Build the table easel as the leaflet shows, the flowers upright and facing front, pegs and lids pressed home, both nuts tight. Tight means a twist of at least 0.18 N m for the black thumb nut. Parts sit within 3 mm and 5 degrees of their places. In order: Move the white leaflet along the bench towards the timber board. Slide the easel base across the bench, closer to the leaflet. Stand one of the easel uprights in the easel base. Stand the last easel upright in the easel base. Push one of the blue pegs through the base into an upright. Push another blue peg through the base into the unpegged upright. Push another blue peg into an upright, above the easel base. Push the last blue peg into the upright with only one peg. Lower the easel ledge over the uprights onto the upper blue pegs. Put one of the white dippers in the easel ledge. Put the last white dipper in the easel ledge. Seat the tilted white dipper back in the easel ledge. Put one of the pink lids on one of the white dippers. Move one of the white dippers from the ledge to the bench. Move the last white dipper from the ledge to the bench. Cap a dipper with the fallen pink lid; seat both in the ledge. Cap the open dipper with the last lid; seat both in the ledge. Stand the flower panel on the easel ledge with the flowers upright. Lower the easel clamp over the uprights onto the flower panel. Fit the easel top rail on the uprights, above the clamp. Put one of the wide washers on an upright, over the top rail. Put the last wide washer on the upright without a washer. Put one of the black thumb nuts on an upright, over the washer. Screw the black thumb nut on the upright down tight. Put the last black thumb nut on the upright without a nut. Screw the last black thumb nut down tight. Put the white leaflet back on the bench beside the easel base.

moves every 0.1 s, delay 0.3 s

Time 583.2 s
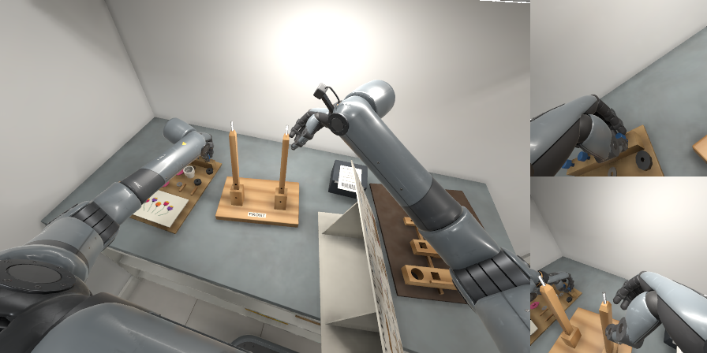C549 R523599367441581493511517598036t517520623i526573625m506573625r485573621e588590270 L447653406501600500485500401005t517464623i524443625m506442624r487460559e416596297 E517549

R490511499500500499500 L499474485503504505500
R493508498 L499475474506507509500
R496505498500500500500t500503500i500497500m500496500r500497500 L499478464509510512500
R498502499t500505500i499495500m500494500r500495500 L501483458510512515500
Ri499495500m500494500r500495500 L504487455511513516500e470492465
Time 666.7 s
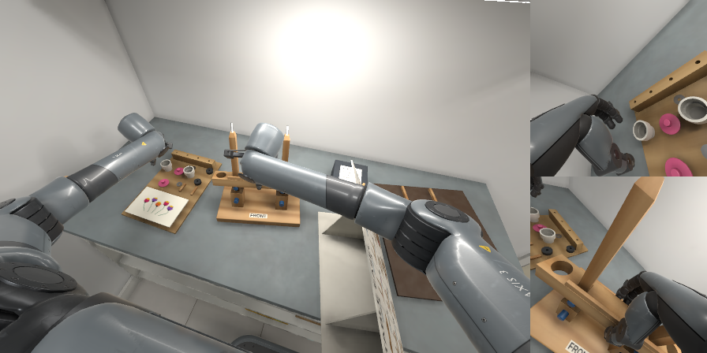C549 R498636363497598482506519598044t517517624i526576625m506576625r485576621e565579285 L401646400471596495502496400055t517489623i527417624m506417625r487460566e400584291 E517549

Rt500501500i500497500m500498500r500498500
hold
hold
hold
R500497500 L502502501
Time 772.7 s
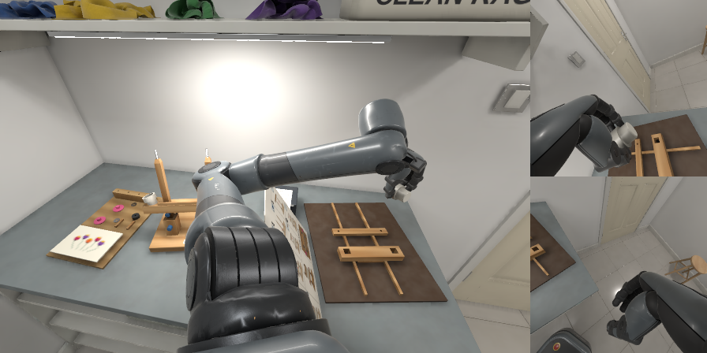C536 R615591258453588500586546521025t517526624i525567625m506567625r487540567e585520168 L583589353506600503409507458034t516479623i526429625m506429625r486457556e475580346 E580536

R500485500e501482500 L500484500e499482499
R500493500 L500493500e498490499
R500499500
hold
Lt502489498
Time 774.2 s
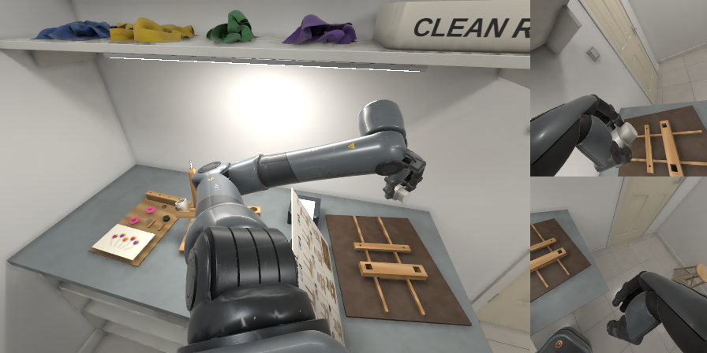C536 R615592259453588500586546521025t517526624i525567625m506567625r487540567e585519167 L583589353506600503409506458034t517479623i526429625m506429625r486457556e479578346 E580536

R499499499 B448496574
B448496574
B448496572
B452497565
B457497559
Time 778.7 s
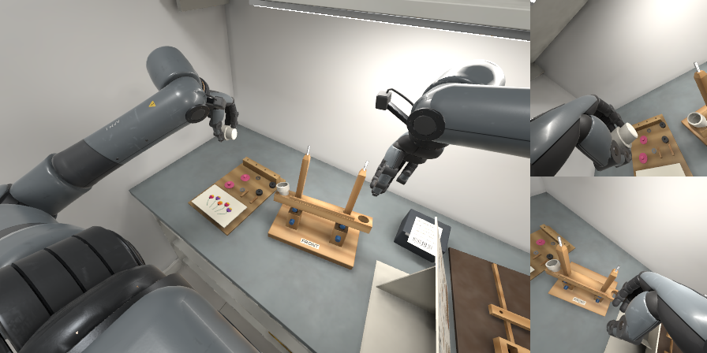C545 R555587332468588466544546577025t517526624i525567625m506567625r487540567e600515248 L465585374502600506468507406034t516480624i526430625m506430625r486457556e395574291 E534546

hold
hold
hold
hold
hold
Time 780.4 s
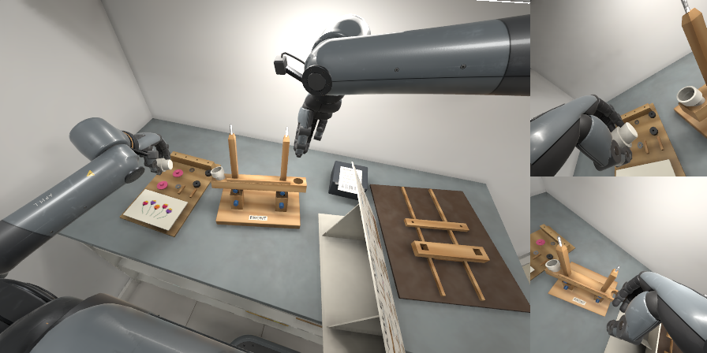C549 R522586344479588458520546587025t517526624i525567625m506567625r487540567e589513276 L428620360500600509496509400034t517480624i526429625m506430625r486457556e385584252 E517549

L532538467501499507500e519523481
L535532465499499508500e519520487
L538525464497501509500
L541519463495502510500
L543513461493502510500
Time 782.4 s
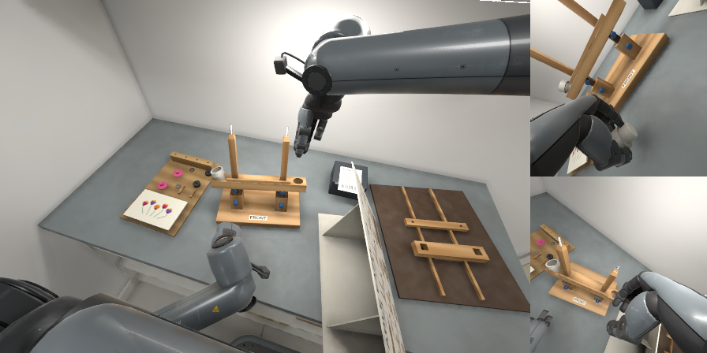C549 R522586344479588458520546587025t517526624i525567625m506567625r487540567e589513276 L474656313467594499492497400034t517480624i526429625m506430625r486457556e412614240 E517549

L498513506
L499510504501499500500
L500508502
L500505500t500488498m500504499
hold
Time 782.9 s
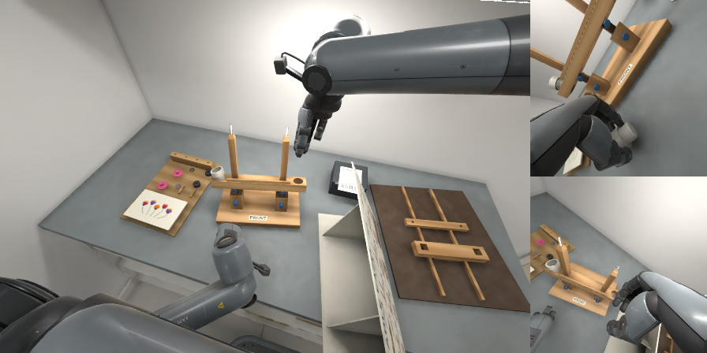C549 R522586344479588458520546587025t517526624i525567625m506567625r487540567e589513276 L473662316465594500495498400034t517480624i526429625m506430625r486457556e414615241 E517549

hold
hold
Lt502494499i500503499m500503499
Lt501500500i500500501m500501500
Lt500501500i500499500m500499500
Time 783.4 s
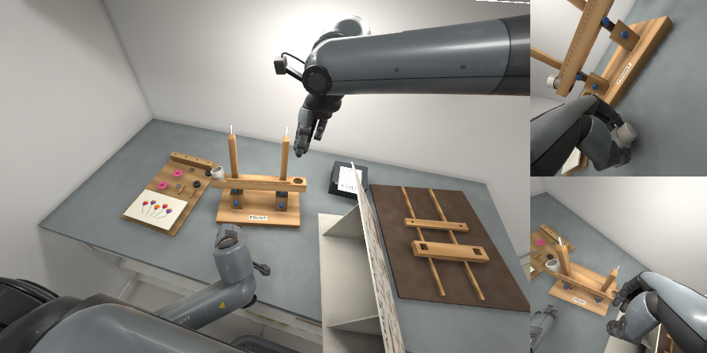C549 R522586344479589458520545587025t517526624i525567625m506567625r487540567e589513277 L473664317465594500496499400033t515479624i526430625m506429625r486457556e414615242 E517549

Lt500502500i500498500m500498500
Lt500502500m500498500
Lt500503500i500497500m500497500
L500500500t501507500i501491500m500493500r500501504
Lt501505500i501493500r500502506
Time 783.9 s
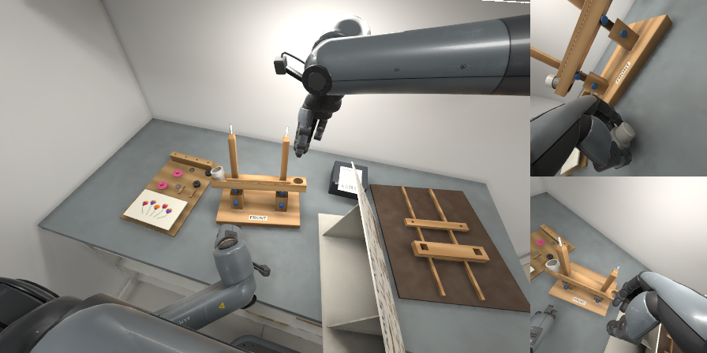C549 R522586344479588458520546587025t517526624i525567625m506567625r487540567e589513276 L473664317465594500496498400037t515482624i526428625m506427625r486457556e414615241 E517549

Lt501503500r500503507
Lt501500500r500501506
Lr500500504
hold
Lr500500501
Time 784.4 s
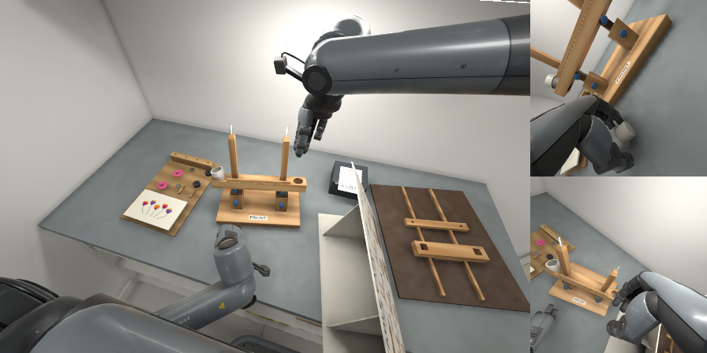C549 R522586344479588458520546587025t517526624i525567625m506567625r487540567e589513276 L473664317465594500496498400050t516487624i527420625m506420625r487460563e414615241 E517549

Lr500500501
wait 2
L500499500500500496500t500502500i500498500m500498500
L499498500500500491500
L497498499500500488500
L496499499500499486500
L496499499500499483500
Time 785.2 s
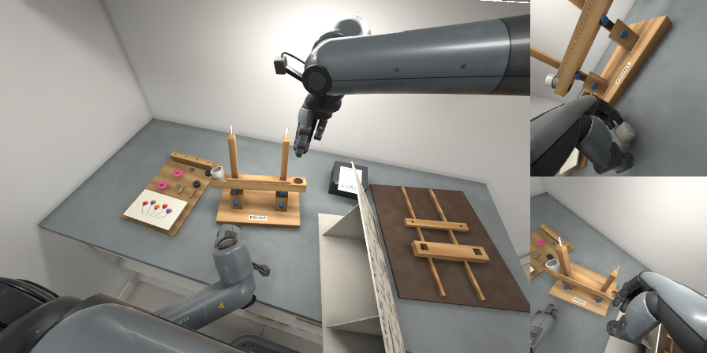C549 R522586344479588458520546587025t517526624i525567625m506567625r487540567e589513276 L473664317467595500496498400051t517487624i527420625m506420625r487460567e414615241 E517549

L496498499500499482500e482483485
L496498499500499481500
L496499500500499480500
L495500499500499479500
L496500499500499478500
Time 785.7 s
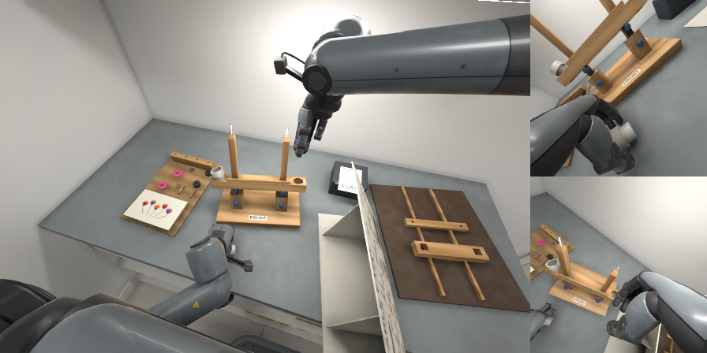C549 R522586344479588458520546587025t517526624i525567625m506567625r487540567e589513276 L473664316495600499497499400054t517488624i527418625m506418625r487460567e406608233 E517549

L496501499501499478500
L496501499501499478500
L496501499500499479500
L496501500500499479500
L496501500500499480500
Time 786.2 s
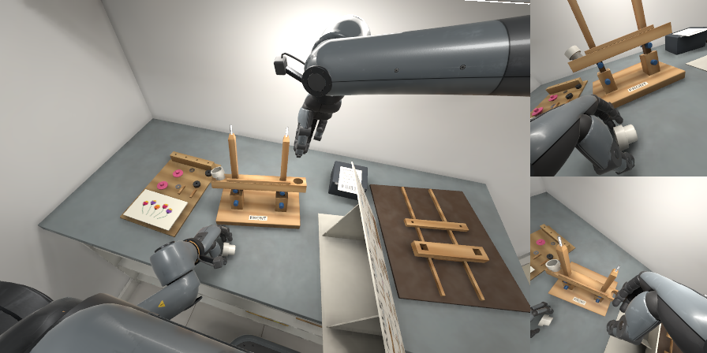C549 R522586344479588458520546587025t517526624i525567625m506567625r487540567e589514276 L472663316535594500498500400054t517489624i527418625m506418625r487460567e399599224 E517549

L496501500500499482500
L497501500500499483500
L498501499500499485500
L498501499500499487500
L499501500500500489500
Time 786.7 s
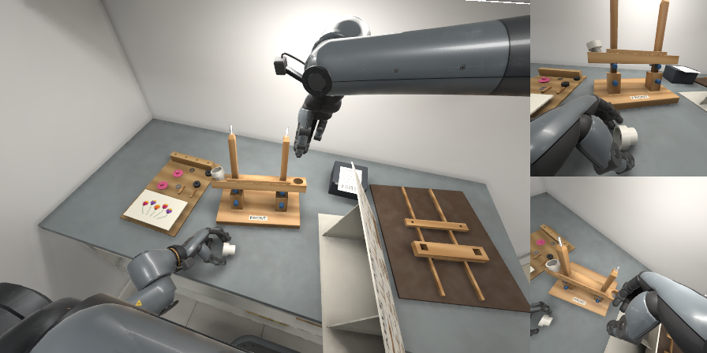C549 R522586344479588458520546587025t517526624i525567625m506567625r487540567e589514276 L471663316567574500500500400054t517489624i527418625m506418625r487460567e394593223 E517549

L499500500500500494500
hold
hold
hold
hold
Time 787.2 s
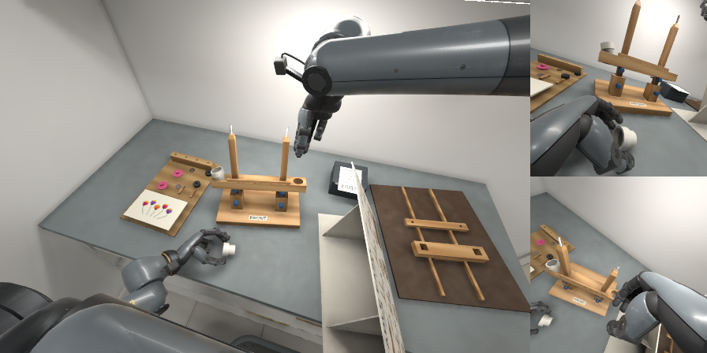C549 R522586344479588458520546587025t517526624i525567625m506567625r487540567e589514276 L470663316582557501501500400054t517489624i527418625m506418625r487460567e391590227 E517549

hold
L499500500
L498500500500499499500t500497500i500502500m500503500
Lt500495500i500505500m500505500
Lm500506500
Lt500495500i500505500m500506500
Lt500496500i499506500m500506500
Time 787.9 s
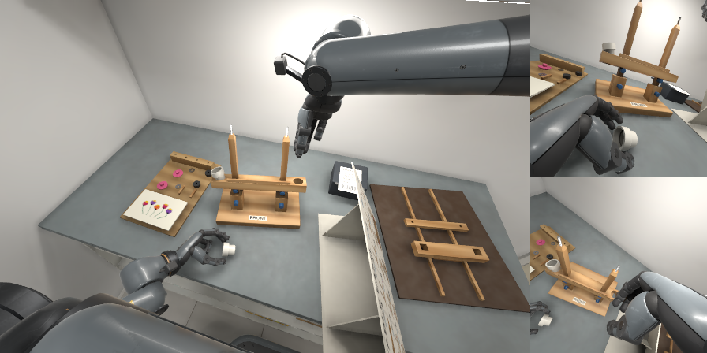C549 R522586344479588458520546587025t517526624i525567625m506567625r487540567e589514276 L470663316582557502502500400051t517487624i527419625m506420625r487460567e391590227 E517549

Lt500496500i499506500m500506500
L500500499t500496500i499507500m500506500
Lt500495500i499507500m500506500
Lt500500499i500505499m500500499
Lt500495499i500503499m500502499
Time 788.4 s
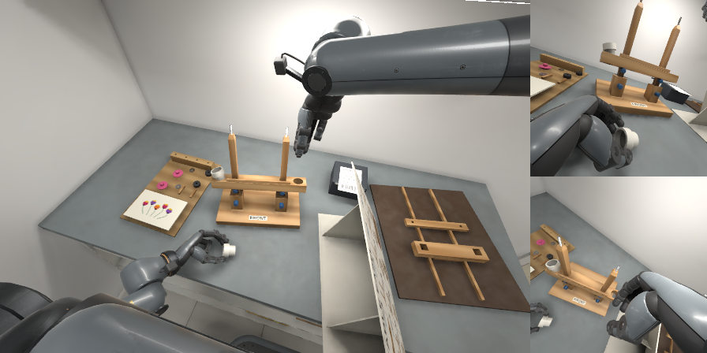C549 R522586344479588458520546587025t517526624i525567625m506567625r487540567e589514276 L470663316582557502503500400036t517481624i526428625m506429625r487460567e391590227 E517549

Lt501490498i500504498m500504498r500500498
Lt501488498r500500497
Lt501491499i500504499
Lr500500497
Lr500500497
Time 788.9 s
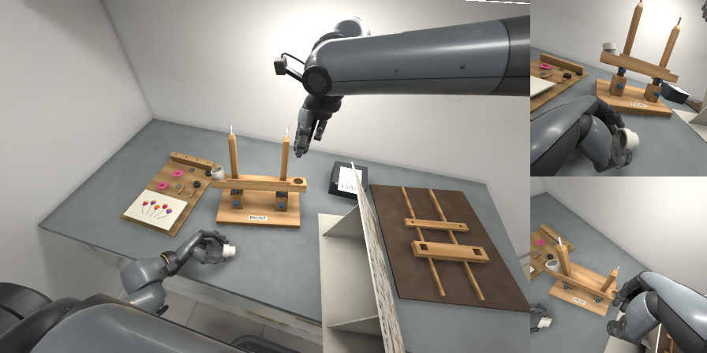C549 R522586344479588458520546587025t517526624i525567625m506567625r487540567e589514276 L470663316582557502502500400033t517481623i526431625m506431625r487460566e391590227 E517549

hold
Lt501491499r500500497
Li500505499
L500499500r500499497
L500498500t500490498
L500495500r500499498
L500492500r500499499
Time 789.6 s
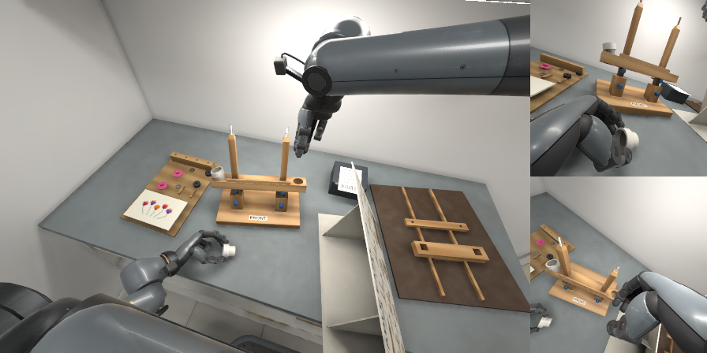C549 R522586344479588458520546587025t517526624i525567625m506567625r487540567e589514276 L470663316582557502502500400033t517480624i526431625m506431625r487460559e391590227 E517549

L500488500i500506499m500505499r500499499
L500485500
L500485500t502490498r500499499
L501486500
L501489500t502489498
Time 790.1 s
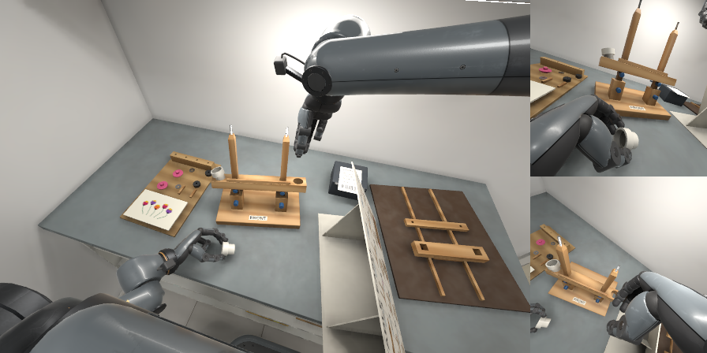C549 R522586344479588458520546587025t517526624i525567625m506567625r487540567e589514276 L470659316582557502503500400033t516480623i526431625m506430625r487458557e390588226 E517549

L500494500m500505498
hold
hold
hold
L501500501500500506500
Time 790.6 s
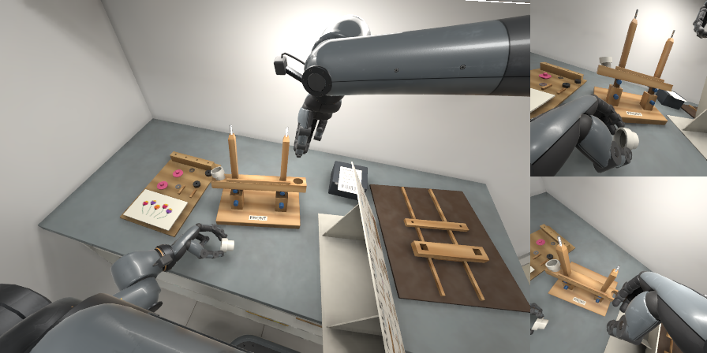C549 R522586344479588458520546587025t517526624i525567625m506567625r487540567e589514276 L470653316582557502502500400033t517480623i526431625m506431625r486457556e388585225 E517549

L502500501500501512500
L503499502500501515500
L504500503500501516500
L504500503499501518500e504509503
L505500503499501520500e503510508
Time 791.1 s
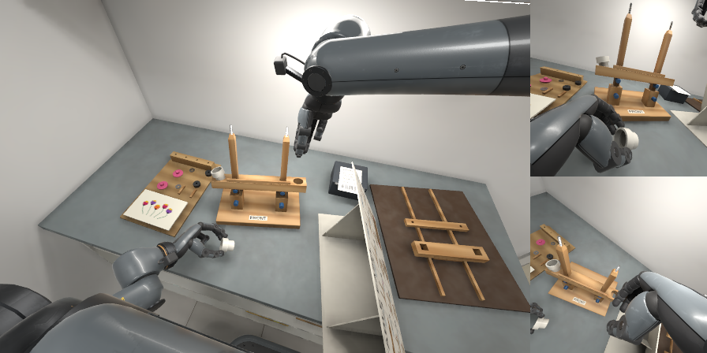C549 R522586344479588458520546587025t517526624i525567625m506567625r487540567e589514276 L470654316575566501502500400033t517480623i526431625m506431624r486457556e389586224 E517549

L505500504499501521500e504512512
L505500504499501522500
L505501504500502522500t500489499
L505502504500502523500
L505501504499501523500
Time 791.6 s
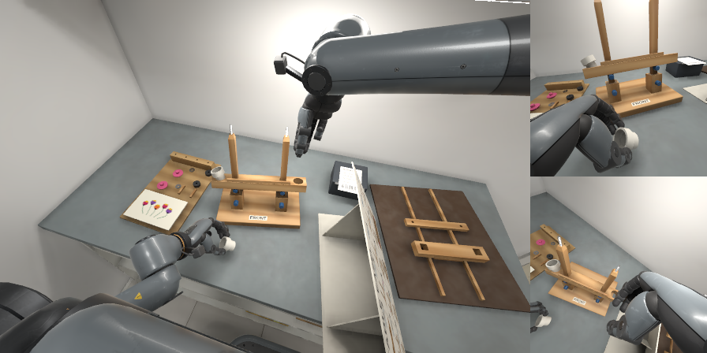C549 R522586344479589458520545587025t517526624i525567625m506567625r487540567e589514276 L471654318546589499500499400033t517480623i526431625m506431624r486457556e392592226 E517549

L505501504499501522500
L505502503499501521500
L505502503499501521500e516518531
L505502503499501519500e516516530
L505502503499501517500
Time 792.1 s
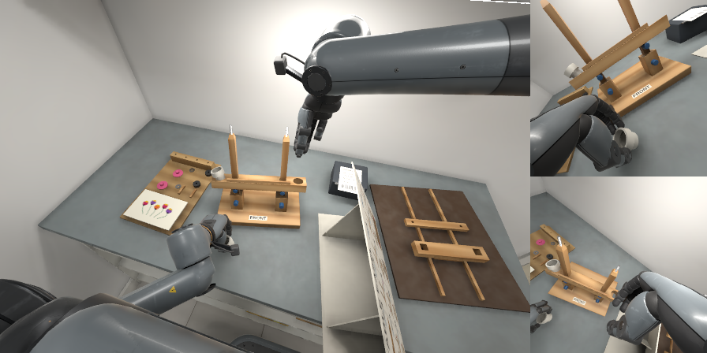C549 R522586344479589458520545587025t517526624i525567625m506567625r487540567e589513276 L473656320506600498498498400033t517480624i526431625m506431624r486457556e397602239 E517549

L504502502499501515500
L503502502499501513500
L501501501499500508500
L501500500
hold
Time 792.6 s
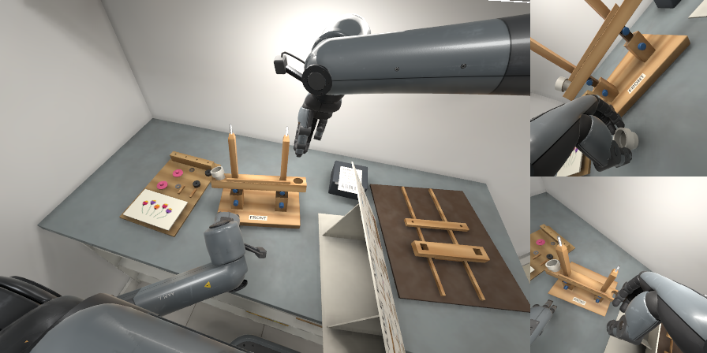C549 R522586344479589458520546587025t517526624i525567625m506567625r487540567e589513276 L474656321473596497497496400033t517480624i526431625m506431624r486457556e406610253 E517549

hold
L500502500
L500505500499500500500
L500507500
L500507501499501500500
L500506500
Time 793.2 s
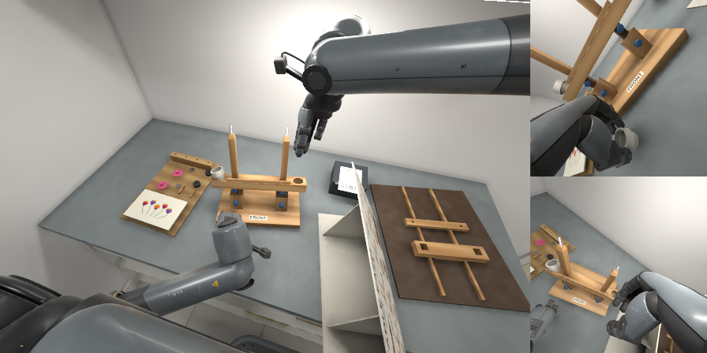C549 R522586344479589458520546587025t517526624i525567625m506567625r487540567e589513276 L474657322469595496497495400033t517480624i526431625m506431624r486457556e409612256 E517549

L499505500
hold
hold
L500502500
hold
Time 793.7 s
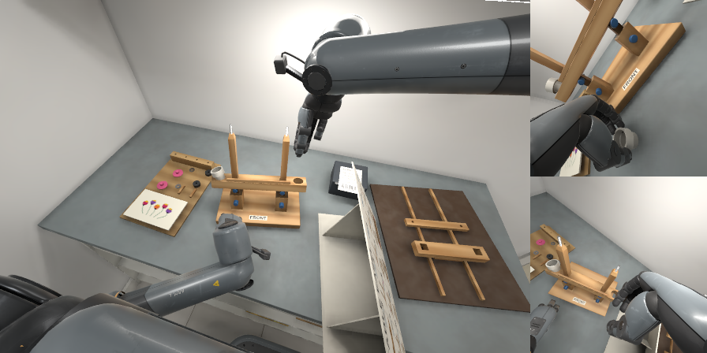C549 R522586344479588458520546587025t517526624i525567625m506567625r487540567e589513276 L474660322468595495496493400033t516480624i526431625m506431624r486457556e409612256 E517549

hold
Lt501494499i500503499m500502499
Lt501500500i500500501m500501500
Lt500501500i500499500m500499500
Lt500501500i500498500m500498500
Lt500502500i500498500m500497500
Lt500503500i500497500m500497500
Lt500506500i501492500m500493500r500501504
Lt500503500r500503506
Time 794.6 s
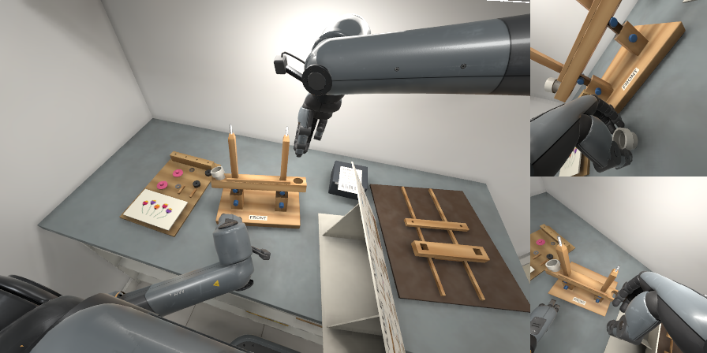C549 R522586344479588458520546587025t517526624i525567625m506567625r487540567e589513276 L474661322468595495496493400037t516482624i526429625m506429624r486457556e409612256 E517549

Lr500502507
Lt501499500r500501506
Lr500500504
Lr500500503
hold
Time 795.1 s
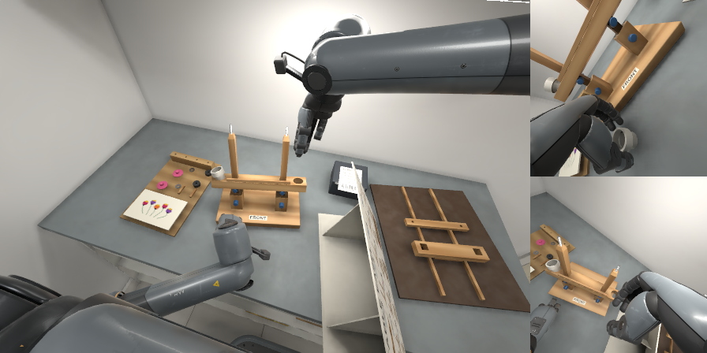C549 R522586344479588458520546587025t517526624i525567625m506567625r487540567e589513276 L474661322468595495496493400048t516487624i526421625m506422624r487460563e409612255 E517549

hold
L500499499502499498500
L499498497504499496500
L498497497504500496500
L498498498503500496500
L499499499502500498500
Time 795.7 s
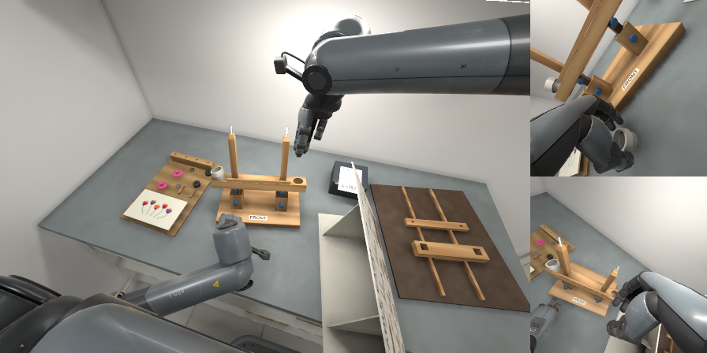C549 R522586344479588458520546587025t517526624i525567625m506567625r487540567e589513276 L474661322470595496497494400048t517486624i526421625m506422624r487460567e409612255 E517549

hold
hold
hold
Lt500497500i500503500m500502501
Lt500495500i499506500m500504501
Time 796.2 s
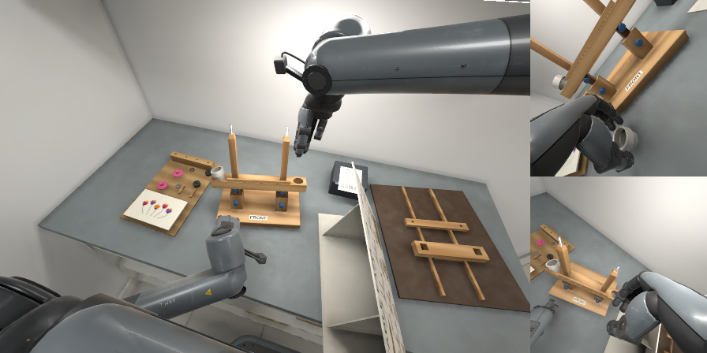C549 R522586344479588458520546587025t517526624i525567625m506567625r487540567e589513276 L474660321475597500497499400048t517486624i526421625m506422624r487460567e406610252 E517549

Lt500495500m500505500
Lt500495500i499506500m500506500
Lt500495500i499506500m500506500
Lt500495500i499506500m500506500
Lt500499499i500502499m500501499
Lt500494499i500503499m500502499r500500499
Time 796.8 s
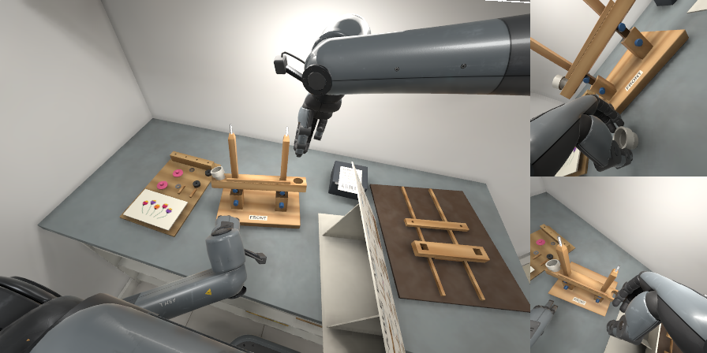C549 R522586344479588458520546587025t517526624i525567625m506567625r487540567e589513276 L474660321474597500497499400037t517481624i526427625m506427625r487460567e406610252 E517549

Lt501490498i500504499m500503499r500500497
Lt501488498i500506499m500505499
Lr500500497
Lt501489498i499507499m500506498r500500497
Lr500500497
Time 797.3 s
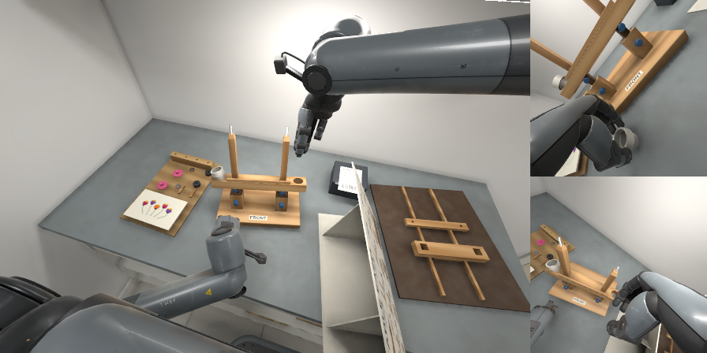C549 R522586344479588458520546587025t517526624i525567625m506567625r487540567e589513276 L474660321474597500497499400034t517480624i526429625m506429625r487460565e406610252 E517549

Lr500500497
hold
Lr500499497
L500499500
L500497500
L500493500r500499498
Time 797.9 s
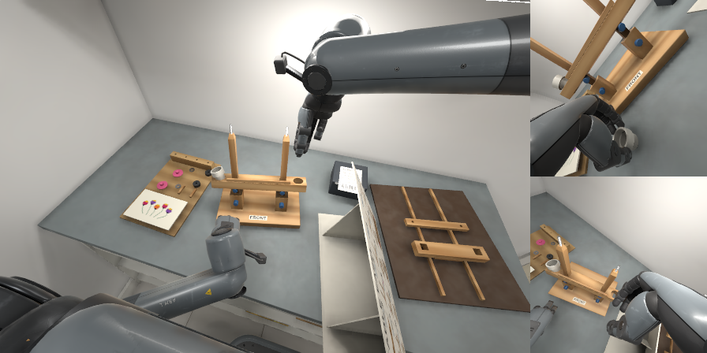C549 R522586344479588458520546587025t517526624i525567625m506567625r487540567e589513276 L474660321474597500497499400032t517479624i526430625m506430625r487459560e406610252 E517549

L500490500
L500488500
L501487500e498498503
L500489500e498498503
L500493500e499499502
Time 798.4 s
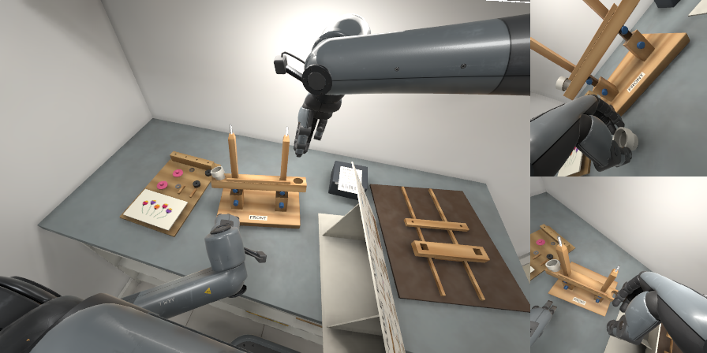C549 R522586344479588458520546587025t517526624i525567625m506567625r487540567e589513276 L474657321474597500497499400032t517479624i526430625m506430625r487458557e406610252 E517549

L500497500
hold
hold
R504500499500500503500 L505499501502502499500
R510501499499500506500 L511498503504504497500
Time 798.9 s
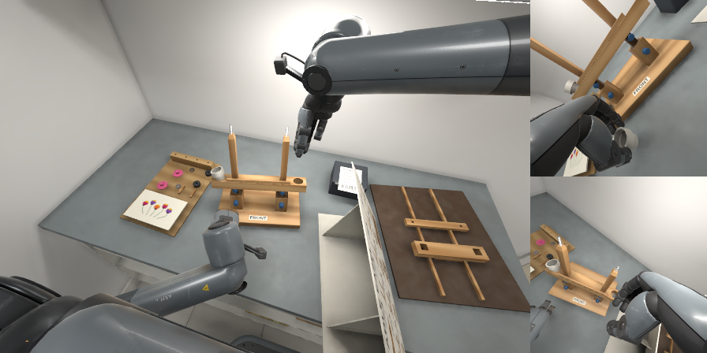C549 R522586344479588458520546587025t517526624i525567625m506567625r487540567e589513276 L474652321474597500497499400032t517479624i526430625m506430625r486458556e406609253 E517549

R519501497499500512500 L521497506506508495500
R529501496498499517500 L530496510508512494500
R541502492498498520500 L538494512510516492500
R548502489498497521500e542521467 L542492513511518490500
R552501484498497517500e536517465 L542489513511519489500
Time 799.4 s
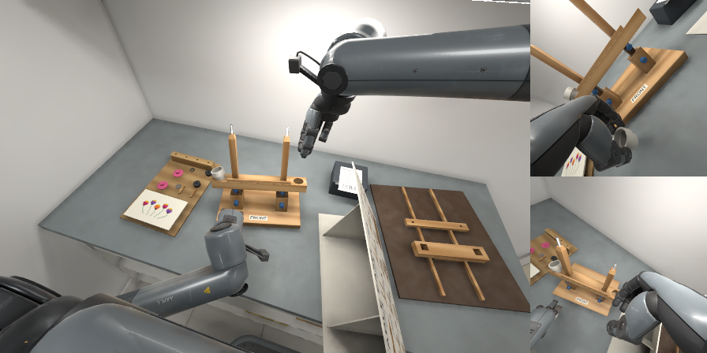C549 R527586343471586458515548586025t517526624i525567625m506567625r487540567e596516273 L479652323479598507490505401032t517479624i526430625m506430625r486458556e406609254 E517549

R554500481499497511500e529511464 L540485512510520488500
R554498478500497502500 L538480512507520488500
R552497478501498493500 L538474513504520488500e498491527
R547498481502500485500 L537467514501520489500
R541498485502502480500 L535463516497519491500
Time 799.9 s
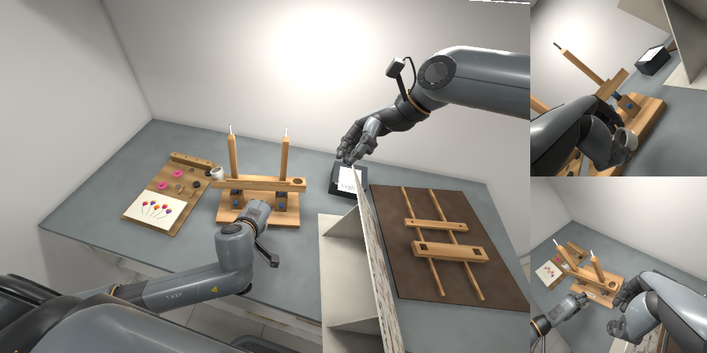C549 R551587336448571453495552585025t517526624i525567625m506567625r487540567e616526256 L501647330503596529462528412032t517479624i526430625m506430625r486458556e407609261 E517549

R533499490501504479500 L533460520493515493500
R525499495501504480500 L532459522490511497500
R517500498501503485500 L530462524488506501500
R510500499501502491500 L527466527486500505500
R504500499 L522474527486494509500e538476547
